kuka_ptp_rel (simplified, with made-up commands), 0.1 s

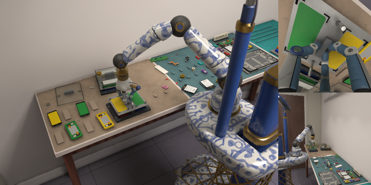R joints -24 45 32 88 -27 57 -18, 419 362 65, -2 -4 -100, 12 99 -5, 15, tips 0 -17 147, 13 9 146, -12 9 146. Torso joints 550. Base. Camera -569 886 1046, 65 -40 -64, -55 -83 -4

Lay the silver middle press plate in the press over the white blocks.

PTP_REL {A1 -0.14, A2 0.33, A3 -0.20, A4 0.19, A5 -0.19, A6 -0.52, A7 0.18}
GRIP(0.8)
